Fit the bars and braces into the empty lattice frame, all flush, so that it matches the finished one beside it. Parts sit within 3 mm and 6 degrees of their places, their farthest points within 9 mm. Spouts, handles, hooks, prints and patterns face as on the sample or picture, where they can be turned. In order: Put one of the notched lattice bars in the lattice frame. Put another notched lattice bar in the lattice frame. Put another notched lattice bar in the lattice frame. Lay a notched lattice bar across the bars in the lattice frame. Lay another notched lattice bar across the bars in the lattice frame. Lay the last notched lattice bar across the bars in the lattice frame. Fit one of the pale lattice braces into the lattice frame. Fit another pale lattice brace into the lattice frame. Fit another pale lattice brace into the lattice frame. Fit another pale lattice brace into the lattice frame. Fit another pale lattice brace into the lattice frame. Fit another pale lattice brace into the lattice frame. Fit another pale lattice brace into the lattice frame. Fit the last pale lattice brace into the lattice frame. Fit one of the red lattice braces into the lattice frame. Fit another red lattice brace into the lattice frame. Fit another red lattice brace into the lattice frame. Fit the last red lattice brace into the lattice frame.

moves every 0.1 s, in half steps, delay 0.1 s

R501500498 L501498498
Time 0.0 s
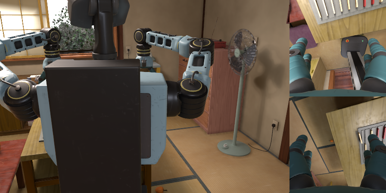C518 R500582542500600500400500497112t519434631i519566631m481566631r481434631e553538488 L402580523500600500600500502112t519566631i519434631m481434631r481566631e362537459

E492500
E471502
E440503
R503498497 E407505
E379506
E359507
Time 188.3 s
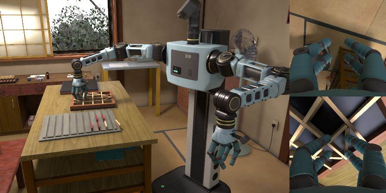C518 R394635655503600505445506417025t519480631i519521632m481522632r481480631e464561674 L569626446503600496414500449024t519520631i519480631m481480630r481521631e632565489

R544484428498516500500e507486512 Le498504498
R557488405498520500500m500499500
R565492391498522500500
R570496384498524500500
R572498380498524500500
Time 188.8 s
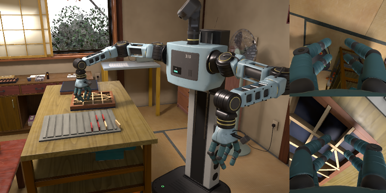C518 R405633636503600504434505425024t519480631i519520631m481520631r481480631e465559676 L570626446503600496414500449024t519520631i519480631m481480630r481521631e632565489

R572498380496524500500
R572500380496524500500
R572500380496524500500e480490459
R572500380496524500500e478486451
R572498380496524500500
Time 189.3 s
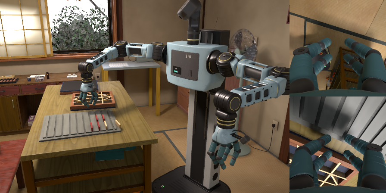C518 R420632611502600502422503437024t519480631i519520631m481520631r481480631e462558670 L570626446503600496414500449024t519520631i519480631m481480630r481521631e632565489

R572500380498524500500
R572498380498524500500
R572500380498524500500
R572500382496524502500e480492413
R572502382496524502500e486490411
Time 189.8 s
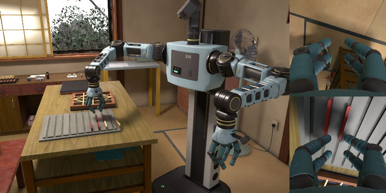C518 R434633586502600502412502452024t519480631i519520631m481520631r481480631e457556655 L570626446503600496414500449024t519520631i519480631m481480630r481521631e632565489

R568504386496524502500
R565508393498522500500
R556510409498522500500
R544512428496522500500
R532514452496518502500
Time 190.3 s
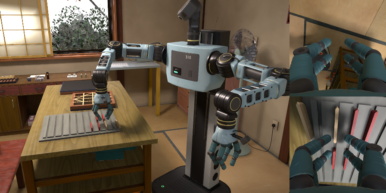C518 R447634564501600501405501467024t519480631i519520631m481520631r481480631e456556637 L570626445503600496414500449024t519520631i519480631m481480630r481521631e632565489

R519514471498512502500
R509510488
hold
hold
hold
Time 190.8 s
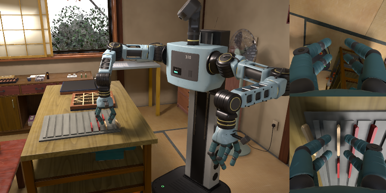C518 R449636560500600500404500472024t519480631i519520631m481520631r481480631e456557633 L570626446503600496414500449024t519520631i519480631m481480630r481521631e632565489

R500518504498502500500t500505500i500495500m500495500r500505500
R500534502
R500532502t500506500i500495500m500495500r500505500
R500518502500500500500t500506500i500495500m500495500r500505500
Rt500505500i500495500m500495500r500505500
Rt500506500i500495500m500495500r500505500
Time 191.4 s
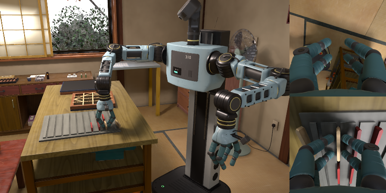C518 R449641560500600500404500473010t519488631i519514631m481514631r481486631e456559632 L570626446503600496414500449024t519520631i519480631m481480630r481521631e632565489

Rt500506500i500495500m500495500r500505500
Rt500506500i500495500m500494500r500505500
Rt500500499i500500499m500499500r500505500
R498502502t500502499i500497499m500497499r500501500
R498490504t500515493i500479490m500480490r500518491e500492500
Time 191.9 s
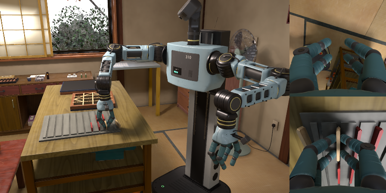C518 R449641560500600500404500473004t519491632i519512632m481511632r481491632e456559632 L570626446503600496414500449024t519520631i519480631m481480630r481521631e632566489

R498476504t500526485i500464476m500465476r500533476e500484502
R497454514500502500500t500532478i500456463m500456463r500542463e499476516
R493440526500506500500t500531478m500457463r500541464e500470532
R487440555498514500500
R478450581498522498500i500457463
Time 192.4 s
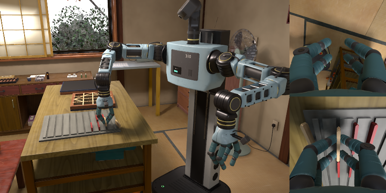C518 R448633563500600500403500475000t519494631i519509631m481509631r481493630e456554637 L570626445503600496414501449024t519520631i519480631m481480630r481521631e632565489

R469466608498528498500
R464478622498532498500
R462488630498534500500
R462496632498536500500e530510615
R462498632498536500500e540510614
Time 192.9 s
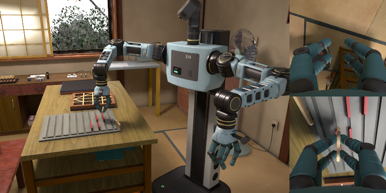C518 R442627585500600497400500495000t519494631i519509631m481509631r481493630e459554662 L570626446503600496414500449024t519520631i519480631m481480630r481521631e632565489

R463500634498536500500
R463500634498536500500
R463502634500536500500
R463502634500534502500
R462504632500534502500
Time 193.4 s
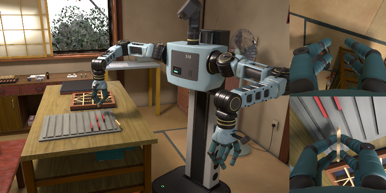C518 R434627612499600495402500521000t519494631i519509631m481509631r481493630e471559684 L570626446503600496414500449024t519520631i519480631m481480630r481521631e632565489

R464506628500536502500
R466512622500536502500
R471516606500534502500
R478522585500532502500
R485522557500526502500
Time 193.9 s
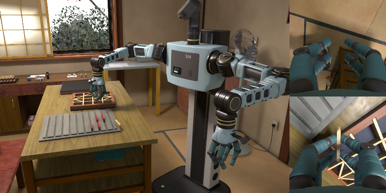C518 R426630637496600494410499544000t519494631i519509631m481509631r481493630e482564695 L570626446503600496414500449024t519520631i519480631m481480630r481521631e632565489

R492518536500518502500
R495512518500510500500t500529479i500456462
hold
R500502502500502500500
hold
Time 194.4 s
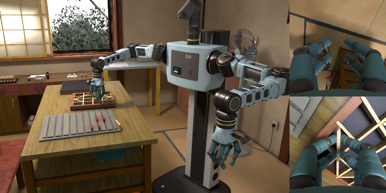C518 R424633643496600495416499554000t519494630i519509631m481509631r481493630e483565696 L569626446503600496414500449024t519520631i519480631m481480630r481521631e632565489

hold
hold
R502506502498498502500
R502512502
R504514504
R504510504500500500500
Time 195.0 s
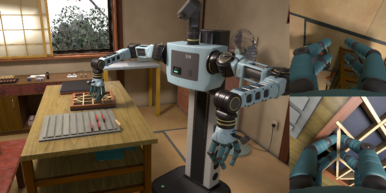C518 R425634643495600494415499553000t519494630i519509631m481509631r481493630e484565696 L570626446503600496414500449024t519520631i519480631m481480630r481521631e632565489

R504508504506500496500
R502506500510500494500
R500510498512500493500
R500512498508500494500
Rt500529480
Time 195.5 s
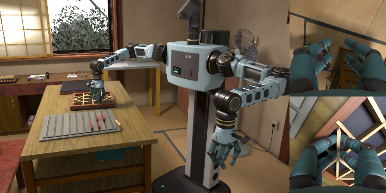C518 R425636643498600499415499553000t519494630i519509631m481509631r481493630e481564694 L569626446503600496414500449024t519520631i519480631m481480630r481521631e632565489

R502506500
hold
hold
hold
Rt500522487i500464474m500465475r500533476
R502500502t500508497i500486494m500486494r500513494
